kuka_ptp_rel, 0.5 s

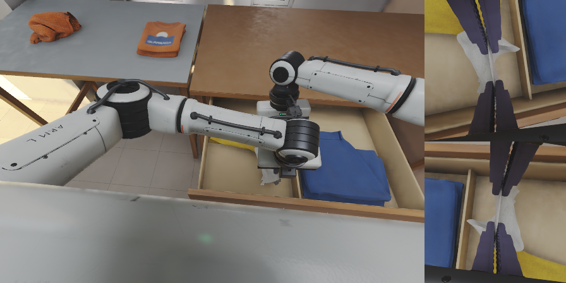R joints 74 27 -93 82 84 -96 -120, 427 -175 150, -28 -18 -94, 2 98 -19, 5. L joints 67 -9 -95 87 55 -78 100, 355 -173 150, 19 -19 -96, -1 -98 19, 4. Torso joints 372. Base. Head 6 60. Camera 136 6 669, 50 5 -87, 10 -100 0

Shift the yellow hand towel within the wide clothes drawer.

R: PTP_REL {A1 4.38, A2 -2.80, A3 -3.00, A4 -0.32, A5 0.21, A6 -8.21, A7 3.82}
R: GRIP(0.0)
L: PTP_REL {A1 -0.94, A2 4.51, A3 3.84, A4 6.61, A5 -2.87, A6 5.53, A7 1.58}
L: GRIP(2.9)
